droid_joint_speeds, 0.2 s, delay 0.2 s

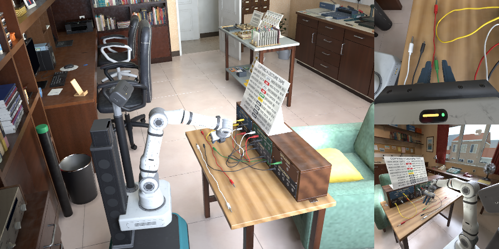R joints -3 8 101 39 84 -114, 475 159 822, -19 62 -77, 96 30 0, 24. Torso joints 124. Camera 257 -1567 1862, 3 88 -47, 100 -7 -7

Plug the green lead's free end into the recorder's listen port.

[0.00, 0.00, 0.00, 0.00, 0.00, 0.00, 0.78, 0.000]
